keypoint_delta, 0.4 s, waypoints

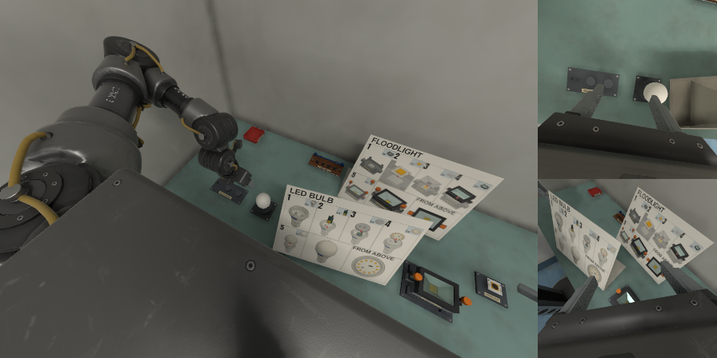R 531 380 33, -26 65 71, 83 -23 51, 110. L -100 570 362, 18 94 28, 84 0 -55, 80. Base. Head 29 57. Camera 752, 0 84 54, 100 0 0

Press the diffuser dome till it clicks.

done
